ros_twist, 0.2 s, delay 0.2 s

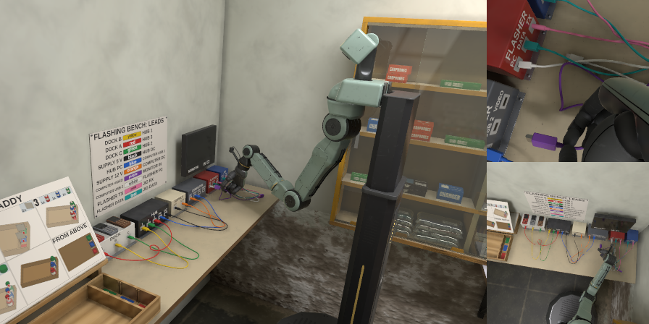R 658 -67 80, 40 67 -63, 7 -70 -71, 0, tips 22 46 129, 25 64 132, 8 52 87, -14 49 77. Base. Camera -286 1391 817, 47 -83 -31, -85 -51 7

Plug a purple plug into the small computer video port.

twist: {linear: {x: 0.004, y: -0.011, z: 0.020}, angular: {x: -1.11, y: -0.03, z: -0.23}}
gripper: {position: 0.001}
thumb: {thumb_x: 0.000, thumb_y: 0.000, thumb_z: 0.000}
index: {index_x: 0.000, index_y: 0.000, index_z: 0.000}
middle: {middle_x: 0.000, middle_y: 0.000, middle_z: 0.000}
ring: {ring_x: 0.000, ring_y: 0.000, ring_z: 0.000}
cmd_vel: {linear: {x: 0.000, y: 0.000}, angular: {z: 0.00}}
